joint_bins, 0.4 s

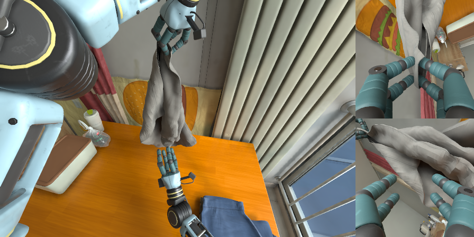R joints -2 -4 -48 81 26 45 129, 453 105 298, 78 36 51, 57 -6 -82, 56, tips 19 -37 131, 19 36 131, -19 36 131, -19 -36 131. L joints 135 -6 -115 36 -79 106 167, 581 108 656, 40 43 -81, -74 67 0, 0, tips 18 10 129, 19 -6 128, -19 -8 129, -19 8 129. Torso joints 788. Base. Head 8 40. Camera 138 13 748, 76 11 -64, 14 -99 0

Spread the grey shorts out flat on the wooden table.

151 131 104 111 167 152 122 124 128 129 128 128 126 128 128 127 128 128 129 128 128 128 128 128 128 128 128 0 128 128 128 128 128 128 128 128 128 128 128 128 128 128 128 128 128 128
